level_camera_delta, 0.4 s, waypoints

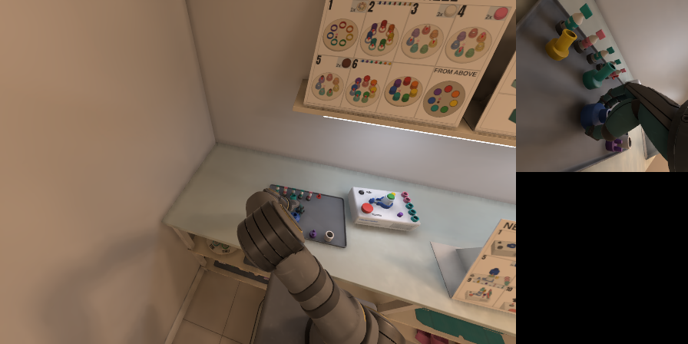R 150 707 375, 24 94 -25, 73 0 68, 36, tips 13 14 104, 20 63 105, 5 62 105. Base. Head 17 49. Camera 734, 0 75 66, 100 0 0

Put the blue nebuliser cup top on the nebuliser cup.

R529425519500488501485t501522495i499488498m500489497 B500500500
